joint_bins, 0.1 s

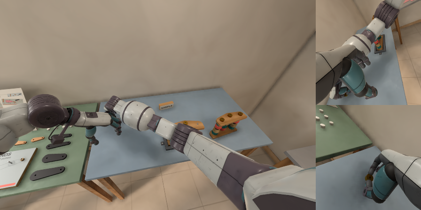R joints 58 4 -56 65 21 -58 30, 810 142 801, 0 0 -100, 94 35 0, 7, tips 25 39 133, 27 79 135, 9 55 79. L joints 85 63 -86 128 81 -49 -6, 500 119 1028, 0 0 -100, -34 94 0, 79, tips 22 -8 153, 34 -107 155, 9 -108 155. Torso joints 545. Camera 139 -22 1528, 69 -19 -70, -27 -96 0

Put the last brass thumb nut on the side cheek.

129 140 127 146 140 124 119 0 127 127 129 128 129 128 128 128 128 128 128 128 128 128 128 128 169 128 128 128 128 128 128 128 128 128 128
